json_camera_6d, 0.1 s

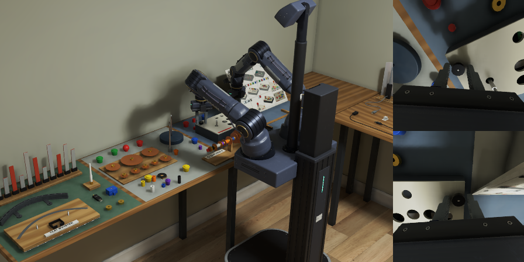R 227 -131 3233, 0 90 44, 67 -32 67, 35. L 27 -51 3066, 0 90 43, 98 -9 19, 35. Base. Camera 1372, 0 -90 -44
{"right": {"position": [0.227, -0.131, 3.233], "rotation": [-0.741, -0.295, 0.603, 0.671, -0.325, 0.666], "gripper": 0.035}, "left": {"position": [0.027, -0.051, 3.066], "rotation": [-0.214, -0.421, 0.881, 0.977, -0.091, 0.194], "gripper": 0.035}, "base": [0.000, 0.000, 0.000]}

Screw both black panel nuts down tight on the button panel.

{"right": {"position": [0.227, -0.132, 3.233], "rotation": [-0.952, -0.136, 0.275, 0.307, -0.417, 0.855], "gripper": 0.035}, "left": {"position": [0.026, -0.052, 3.065], "rotation": [-0.612, -0.341, 0.714, 0.791, -0.265, 0.551], "gripper": 0.035}, "base": [0.000, 0.000, 0.000]}
